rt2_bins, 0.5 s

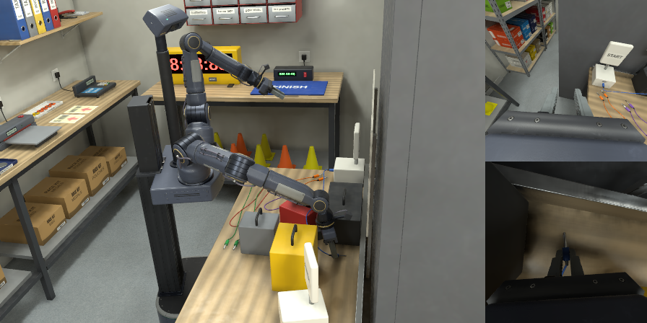R 601 -548 818, 22 -13 -97, -2 -99 12, 13. L 485 341 1149, 82 -7 -57, -9 -100 0, 32. Base. Camera 344 -2006 1957, -3 89 -45, 100 0 -8

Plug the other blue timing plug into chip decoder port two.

0 128 128 146 128 128 128 255 128 128 128 128 128 128 181 128 128 128
